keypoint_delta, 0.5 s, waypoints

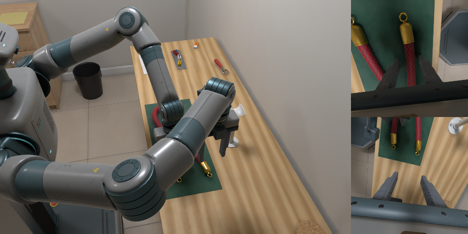R 113 749 601, 0 100 1, 96 -1 28, 64. L -20 946 747, -1 100 0, -96 -1 -28, 52. Camera 972, 0 69 72, 100 1 0

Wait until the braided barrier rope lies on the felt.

R500483496498500498498500498 L503508497491500495513499502
